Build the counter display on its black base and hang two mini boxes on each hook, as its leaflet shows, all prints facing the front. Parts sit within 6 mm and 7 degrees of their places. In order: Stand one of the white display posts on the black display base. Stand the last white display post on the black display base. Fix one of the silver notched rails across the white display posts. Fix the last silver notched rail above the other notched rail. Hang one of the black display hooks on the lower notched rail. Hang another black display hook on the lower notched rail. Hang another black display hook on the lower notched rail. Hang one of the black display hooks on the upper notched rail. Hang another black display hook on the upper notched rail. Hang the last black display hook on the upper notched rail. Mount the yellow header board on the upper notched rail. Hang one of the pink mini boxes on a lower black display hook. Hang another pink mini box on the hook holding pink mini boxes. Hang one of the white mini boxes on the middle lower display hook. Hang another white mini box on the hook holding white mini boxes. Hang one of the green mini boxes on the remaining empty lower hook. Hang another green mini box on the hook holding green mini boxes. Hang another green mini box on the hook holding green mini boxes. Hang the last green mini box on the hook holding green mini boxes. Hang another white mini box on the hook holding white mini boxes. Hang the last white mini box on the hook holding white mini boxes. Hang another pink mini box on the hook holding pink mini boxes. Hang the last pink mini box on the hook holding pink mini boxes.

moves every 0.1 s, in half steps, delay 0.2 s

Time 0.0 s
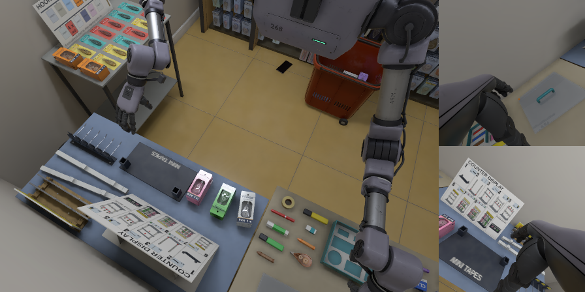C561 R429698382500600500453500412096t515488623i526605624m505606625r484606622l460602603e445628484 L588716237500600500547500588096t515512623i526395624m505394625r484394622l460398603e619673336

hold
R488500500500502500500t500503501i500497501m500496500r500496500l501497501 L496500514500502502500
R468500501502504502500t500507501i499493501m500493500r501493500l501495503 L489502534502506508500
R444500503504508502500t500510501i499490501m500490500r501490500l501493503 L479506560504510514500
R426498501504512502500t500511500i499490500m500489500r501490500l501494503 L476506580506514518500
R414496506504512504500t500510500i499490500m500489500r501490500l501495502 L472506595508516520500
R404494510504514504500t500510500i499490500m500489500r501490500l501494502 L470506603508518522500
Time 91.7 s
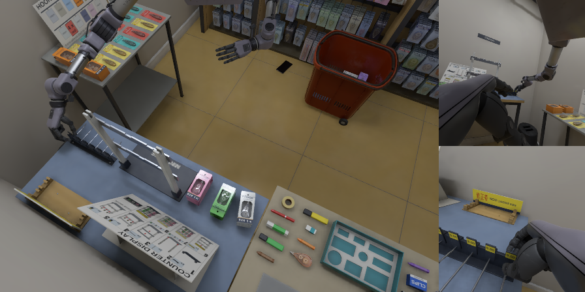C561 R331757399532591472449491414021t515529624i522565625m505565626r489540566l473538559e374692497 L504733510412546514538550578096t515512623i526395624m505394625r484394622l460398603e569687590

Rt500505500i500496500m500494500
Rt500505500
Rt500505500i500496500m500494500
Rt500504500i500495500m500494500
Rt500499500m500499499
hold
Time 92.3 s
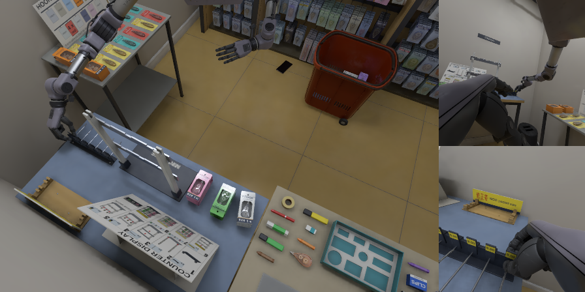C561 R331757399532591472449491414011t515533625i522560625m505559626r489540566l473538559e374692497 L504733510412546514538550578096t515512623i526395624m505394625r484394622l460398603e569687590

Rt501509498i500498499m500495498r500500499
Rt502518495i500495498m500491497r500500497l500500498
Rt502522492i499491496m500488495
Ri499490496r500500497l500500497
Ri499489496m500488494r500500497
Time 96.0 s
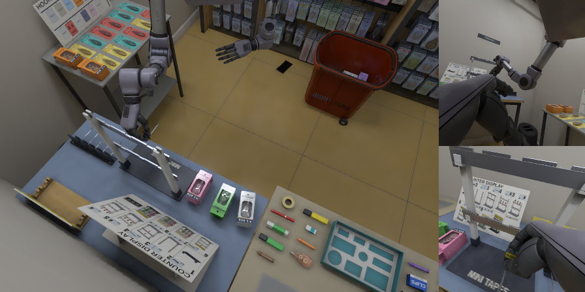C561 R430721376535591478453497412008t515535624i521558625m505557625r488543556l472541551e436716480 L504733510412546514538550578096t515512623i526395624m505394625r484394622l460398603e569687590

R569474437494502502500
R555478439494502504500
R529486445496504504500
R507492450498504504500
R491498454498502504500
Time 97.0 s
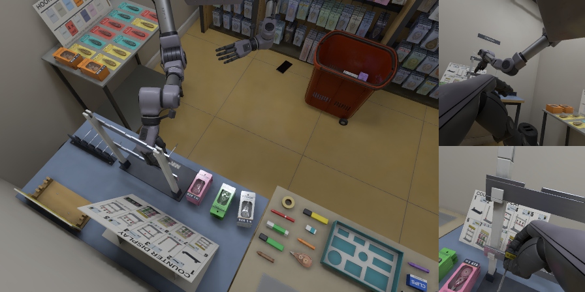C561 R448713347532591473451491413008t515535624i521558625m505557625r488543556l472541551e452699458 L504733510412546514538550578096t515512623i526395624m505394625r484394622l460398603e569687590

hold
R498500498
hold
hold
hold
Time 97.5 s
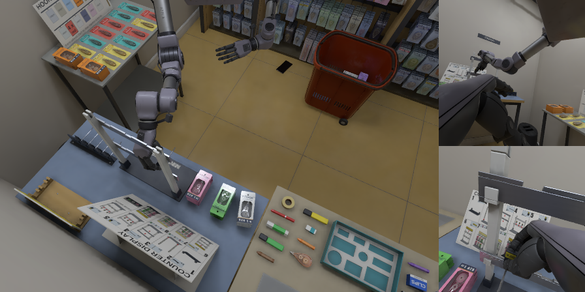C561 R447714344532591473451491413008t515535624i521558625m505557625r488543556l472541551e451698456 L504733510412546514538550578096t515512623i526395624m505394625r484394622l460398603e569687590

hold
R500504500500498498500
R498508500498496498500
R496510498498496500500
R498510496500498500500
R500510496
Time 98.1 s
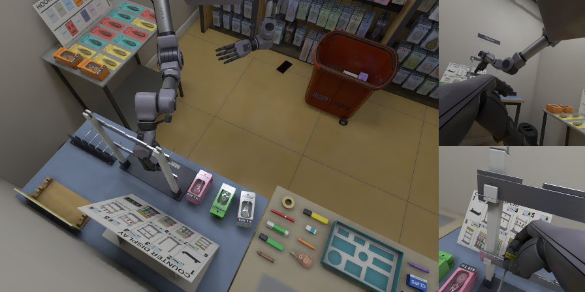C561 R447715344533590472452491413008t515535624i521558625m505557625r488543556l472541551e450698456 L504733510412546514538550578096t515512623i526395624m505394625r484394622l460398603e569687590

R500512498
R500514502
R500512502
R500510500
R500510500
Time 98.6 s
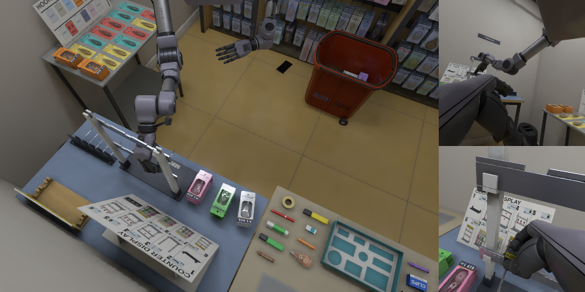C561 R446718343533590473453491412008t515535624i521558625m505557625r488543556l472541551e449699456 L504733510412546514538550578096t515512623i526395624m505394625r484394622l460398603e569687590

R500510500
R500510500
hold
R500502500
hold
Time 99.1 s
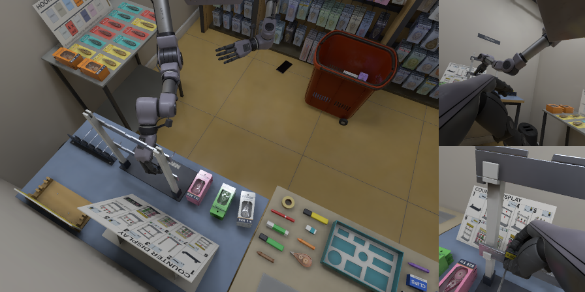C561 R446721343533590473453491412008t515535624i521558625m505557625r488543556l472541551e449699457 L504733510412546514538550578096t515512623i526395624m505394625r484394622l460398603e569687590

Rt501520492i499492497
hold
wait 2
R502502500
hold
hold
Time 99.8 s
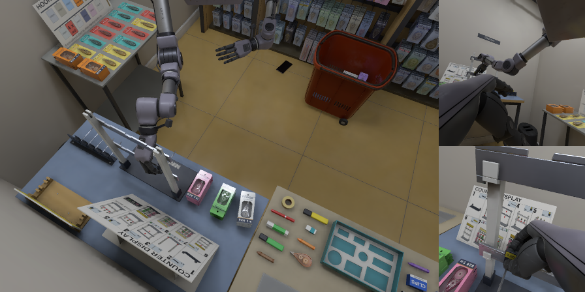C561 R446721343533590473453491412007t515535624i521558625m505557625r488543556l472541551e449699457 L504733510412546514538550578096t515512623i526395624m505394625r484394622l460398603e569687590

hold
Rt500514495i500494498m500491495
Rt500504499i500498500m500497499
Rt500499500i500501500m500501500
hold
Ri500501500m500501500
Rt500500499i500501500m500501500
Rt500497500i500504500m500503500
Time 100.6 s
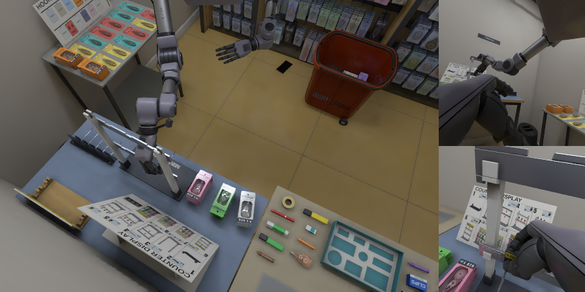C561 R447721343533590473453491412011t515533624i521559625m505558625r488543556l472541551e449699457 L504733510412546514538550578096t515512623i526395624m505394625r484394622l460398603e569687590

Rt500494500i501506500m500508500r500499503l500499503
Rt500495500m500507500r500499505l500499504
Rt500498500m500504500r500499505l500499504
R500496502r500499505l500499504
R502484506494498504500r500499504l500499504
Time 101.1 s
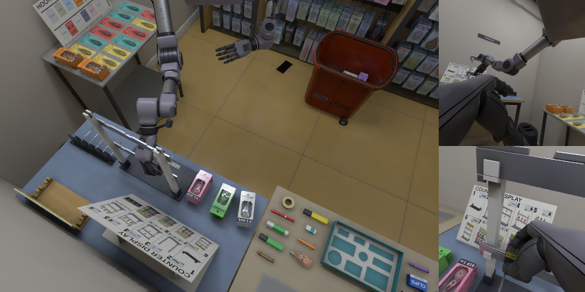C561 R447721343533590473453491412022t515528624i522565625m505565625r488542559l472540553e449699457 L504733510412546514538550578096t515512623i526395624m505394625r484394622l460398603e569687590

R504472508488498506500r500498504l500499504
R504468506492500504500l500499503
R502468504
R504468508502500500500
R510474518504500498500
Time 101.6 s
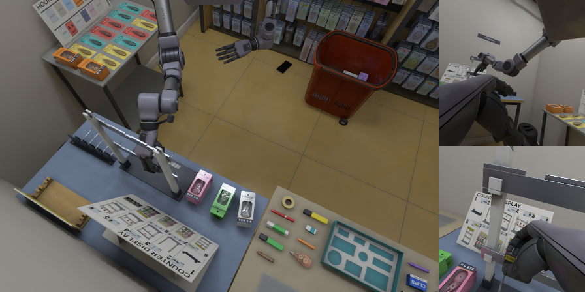C561 R447716345531590468454485413023t515528624i522566625m505566625r489540565l473538559e451701459 L504733510412546514539550578096t515512623i526395624m505394625r484394622l460398603e569687590

R519482532
R523490542
R515498542502500500500t500501500i500499500m500499500
R505504540504500502500
R487510546504500504500
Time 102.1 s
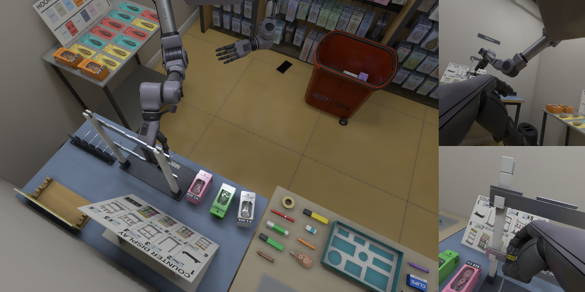C561 R451710351531590469453486413023t515528624i522566625m505566625r489540566l473538560e455703462 L504733510412546514539550578096t515512623i526395624m505394625r484394622l460398603e569687590

R471516555504502506500
R449522561504502508500
R431526563506504508500
R417530564506504510500
R415530560506504510500
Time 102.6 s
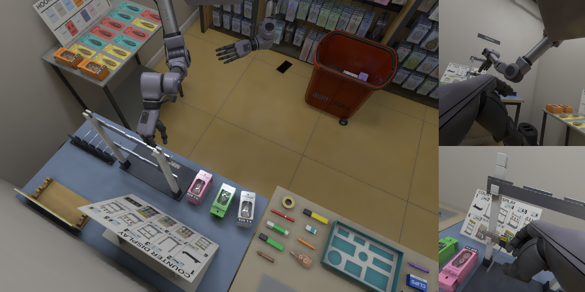C561 R445713365527592472453487413021t515529624i522565625m505565625r489540566l473538560e454710471 L505733510412546514539550578096t515512623i526395624m505394625r484394622l460398603e569687590

R411528558506504510500
R411526554506504510500
R407528550506506512500
R407526544506506512500
R405524536506504512500
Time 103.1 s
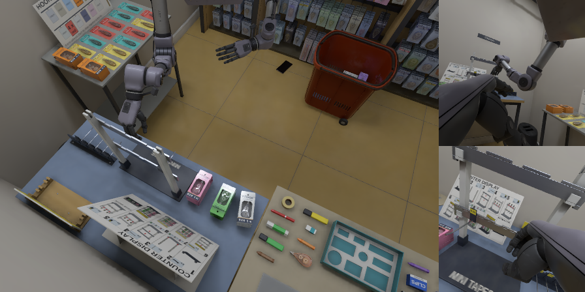C561 R421721381517595476450487414021t515529624i522565625m505565625r489540566l473538560e435719485 L505733510412546514539550578096t515512623i526395624m505394625r484394622l460398603e569687590

R401524528506502512500
R398522518504502512500
R394522512504502512500
R394520508506502512500
R396520506504502510500
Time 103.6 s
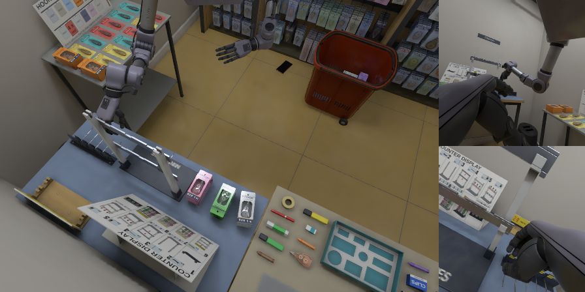C561 R394728390505598480449486415021t515529624i522565625m505565625r489540566l473538560e409717496 L504733510412546514538550578096t515512623i526395624m505394625r484394622l460398603e569687590

R394520504504502510500
R392522506504500510500
R396522506502498508500
R398528506500498508500
R412532508500498506500
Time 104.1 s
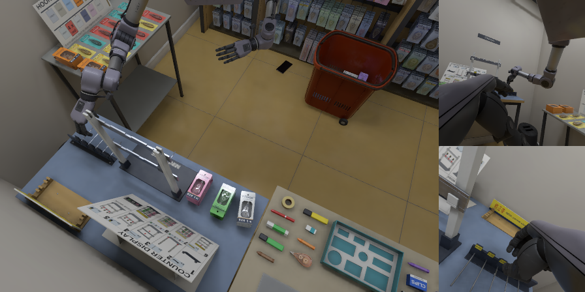C561 R365734392496599485450485415021t515529624i522565625m505565625r489540566l473538560e388707500 L504733510412546514538550578096t515512623i526395624m505394625r484394622l460398603e569687590

R430536507500498504500
R458532505500496502500
R478528502
R490518502
R496510500498500502500
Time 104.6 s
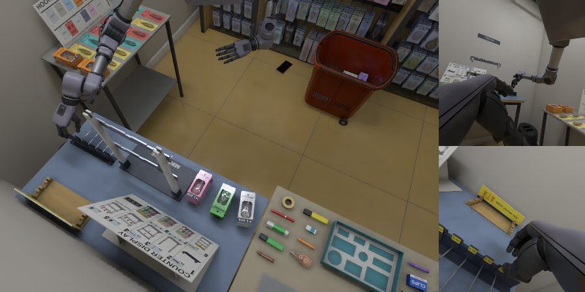C561 R343742394493599486453484413021t515529624i522565625m505565625r489540566l473538560e381701501 L504733510412546514538550578096t515512623i526395624m505394625r484394622l460398603e569687590

hold
R500502500500500500500
hold
hold
hold
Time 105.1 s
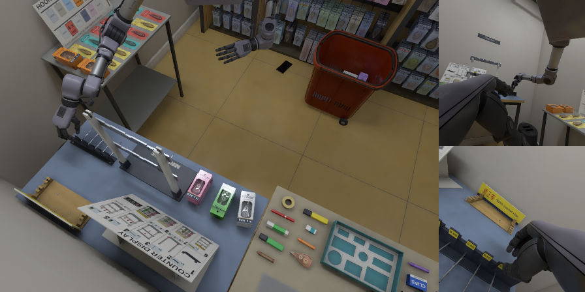C561 R342745394492599485453483413021t515529624i522565625m505565625r489540566l473538560e381701501 L504733510412546514538550578096t515512623i526395624m505394625r484394622l460398603e569687590

hold
R500498500
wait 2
R500502500
R500514502502500502500
R498528502502502504500
R498540500
